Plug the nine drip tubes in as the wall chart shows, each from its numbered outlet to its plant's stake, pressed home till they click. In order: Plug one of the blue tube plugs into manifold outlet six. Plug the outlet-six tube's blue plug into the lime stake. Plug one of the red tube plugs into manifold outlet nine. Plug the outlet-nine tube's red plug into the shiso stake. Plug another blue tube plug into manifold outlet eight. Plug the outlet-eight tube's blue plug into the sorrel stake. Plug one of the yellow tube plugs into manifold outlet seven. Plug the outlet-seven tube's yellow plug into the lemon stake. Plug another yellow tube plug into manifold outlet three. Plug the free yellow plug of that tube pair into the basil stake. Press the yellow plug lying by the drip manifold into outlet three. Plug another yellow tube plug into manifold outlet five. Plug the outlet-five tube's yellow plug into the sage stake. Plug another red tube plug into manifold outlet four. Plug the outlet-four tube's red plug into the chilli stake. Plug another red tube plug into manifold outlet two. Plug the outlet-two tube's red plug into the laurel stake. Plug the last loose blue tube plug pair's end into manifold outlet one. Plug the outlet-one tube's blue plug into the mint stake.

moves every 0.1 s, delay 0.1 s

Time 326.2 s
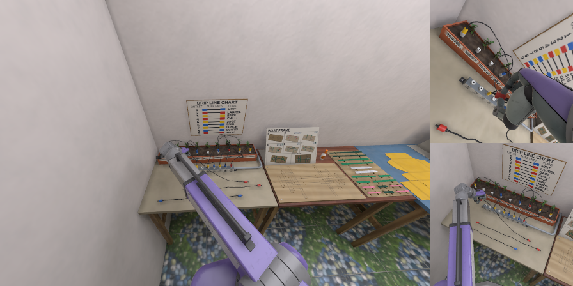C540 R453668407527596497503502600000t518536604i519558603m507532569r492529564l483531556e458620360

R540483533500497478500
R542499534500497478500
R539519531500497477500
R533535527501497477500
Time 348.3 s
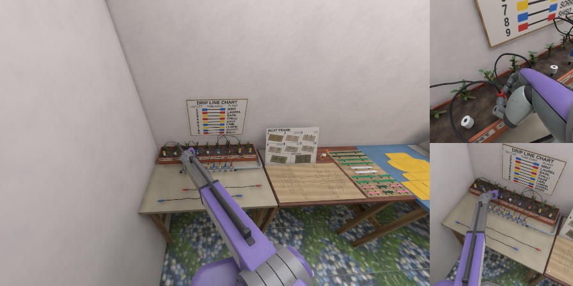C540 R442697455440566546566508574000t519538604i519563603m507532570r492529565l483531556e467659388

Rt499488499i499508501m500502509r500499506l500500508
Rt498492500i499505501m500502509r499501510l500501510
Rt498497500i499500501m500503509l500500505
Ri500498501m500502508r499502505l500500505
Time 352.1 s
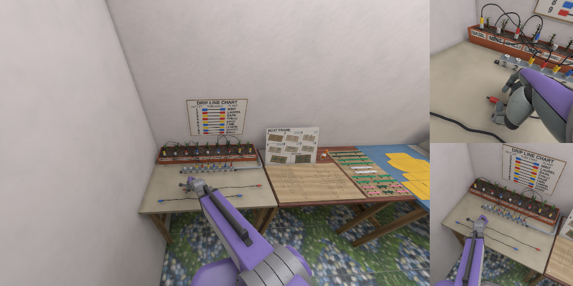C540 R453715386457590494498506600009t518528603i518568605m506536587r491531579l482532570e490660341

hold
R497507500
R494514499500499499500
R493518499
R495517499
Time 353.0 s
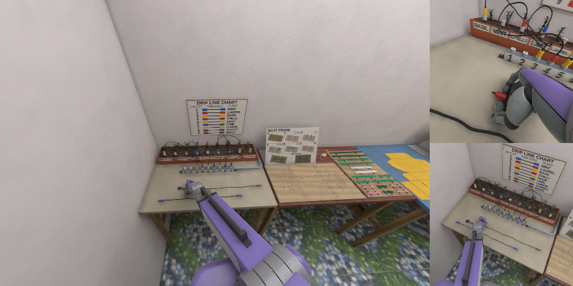C540 R450723386458591494497506600009t518528603i518567603m506536587r491531579l482532570e487667342

Rt500501501i499501502
Rt500505501i500498502
Rt500505500
Rt500504500i500497502
Rt500503500i500497501
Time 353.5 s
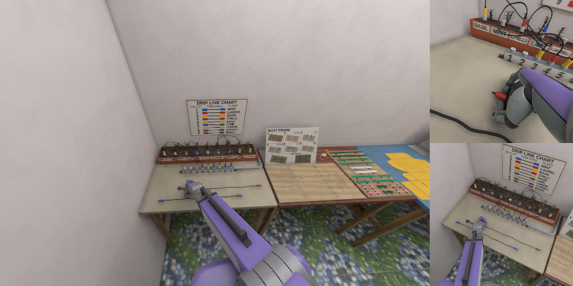C540 R450723386458591494497505600004t518531604i519565604m506536587r491531579l482532570e487667342

Rt500502500i500497501
Rt500502500i500496501
Rt500502500i500496500
R501502499t500502498i500497499r500500499
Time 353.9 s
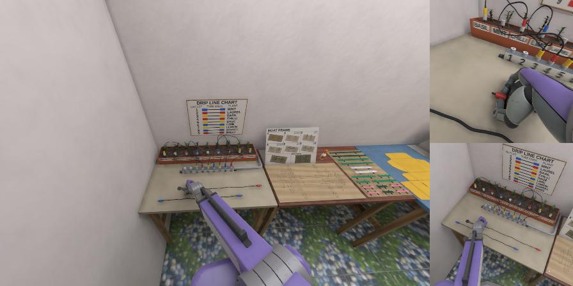C540 R449722388458591494497506600000t518534604i519560604m506536587r491531579l482532570e486666344

Rt501512493i502490494m500499496r500499496l501500497
Rt502519488i504483488m500498496l502499496
Rt503521487i504482487m500498496r500499496
Rt502522486i504481486m500498496r500499496l502499496
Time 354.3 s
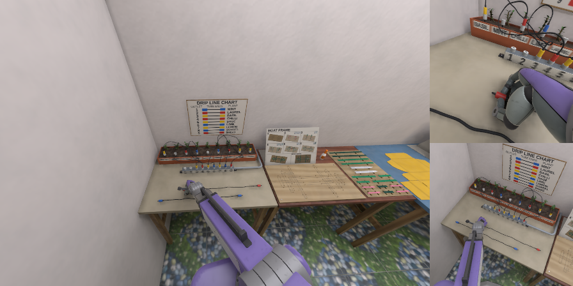C540 R450724386458591493497506600000t518536603i519558602m506535583r491531576l483531567e487667342

Rt502523485m500498496r500499496l501499496
Ri504482487m500499496r500499496l501499496
Rm500499496r500499496l501499496
Rm500499496r500499496l501500497
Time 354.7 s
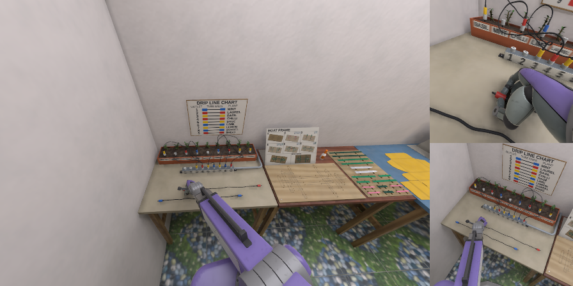C540 R449723388458591493497506600000t518536604i519558602m506533579r492530572l484530562e486666344

Rm500499496r500499496
R500500500m500499496r500499496l500501499
R500496501
R501492501m500500497r500500496l500501499
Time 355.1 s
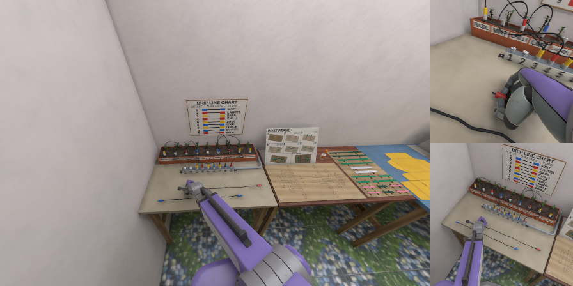C540 R449722388458591493497506600000t518536604i519558602m507532574r492528568l484530559e486666344

R501487501t503521485i504482488m500500497l500501498
R501483501500500498500t503517488i503486492m500500497r500500496
R501478503500500495500t503512491i502490495m500500497r500500496l500500498
R501472504500499492500t502511493i502491496l500500499
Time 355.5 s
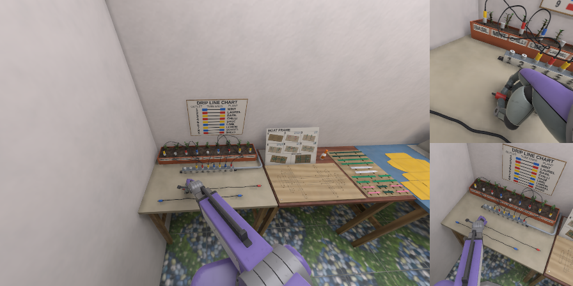C540 R450720386459591493497506600000t517536605i519558603m507532571r492528565l483531556e487664342

R501465506501499488500i501491495m500500499l501500501
R500459508501499484500r500501499
R500452510501499481500t502512492i501489494m500501501
R500448513501499479500t502514490i503487492
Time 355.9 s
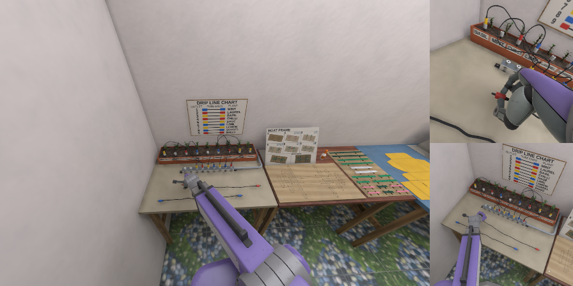C540 R450707388473596494497506600000t517536604i519559604m507532569r492528563l483531555e482651344

R500447514501499478500t502516488i502485490
R500447516501498478500t503519486i502483488
R501449517501498478500t503520485i504482487
R502450520502498478500t503522483i504480485
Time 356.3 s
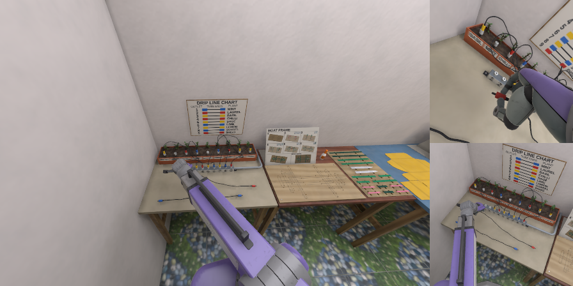C540 R451685394504600495497506600000t518536604i519558603m507533570r492529564l483531556e468629350

R503452523502499478500
R504455528501499478500
R505460534501499478500
R506472540501498478500
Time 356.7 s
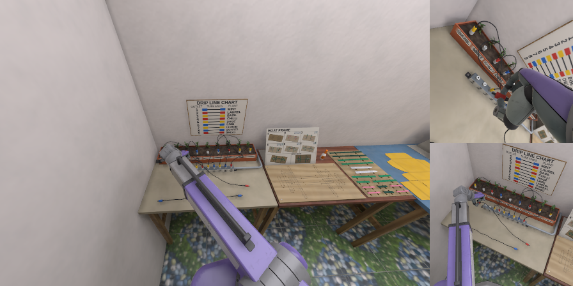C540 R453669402529596496497505600000t518536605i519558603m507533570r492529564l483531556e459619357

R507490544501498478500
R508511542501498478500
R506531535502498478500
R504546525502498478500
